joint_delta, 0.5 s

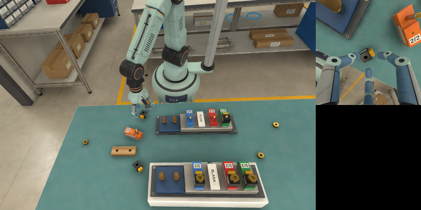R joints 32 -1 125 8 47 47, 285 -180 55, 0 0 -100, 9 -100 0, 48, tips 0 -32 147, 28 16 146, -28 17 147. Torso joints 157. Base. Camera 857 -22 758, -65 -8 -76, -3 100 -8

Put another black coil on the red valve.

R492527524507448493470t500516500i488493500m513492500
